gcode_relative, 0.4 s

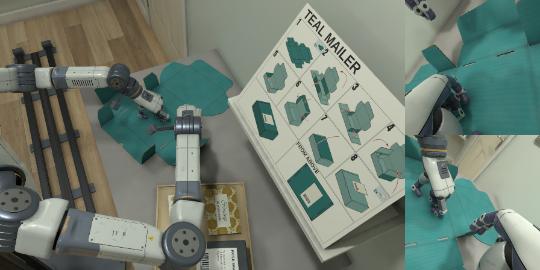R 583 -121 120, 10 8 -99, 63 77 12, 86, tips 15 -4 124, 24 96 126, 6 98 125, -10 40 67, -21 39 60. L 572 55 -1, 1 -1 -100, -56 83 -1, 28, tips 16 -17 106, 16 -77 107, 6 -44 74, -10 -40 66, -21 -39 60. Base. Camera 170 -659 1096, 37 41 -83, 74 -67 0

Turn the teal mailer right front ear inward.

T1 G91 G1 X-36.0 Y11.6 Z0.7 A-4.4 B-5.4 C10.6 S47.7
T1 M100 (thumb) -0.1 14.7 0.4
T1 M100 (index) -0.6 -15.7 0.1
T1 M100 (middle) -0.1 -14.7 0.2
T2 G91 G1 X0.0 Y0.0 Z0.0 A0.0 B0.0 C0.0 S32.3
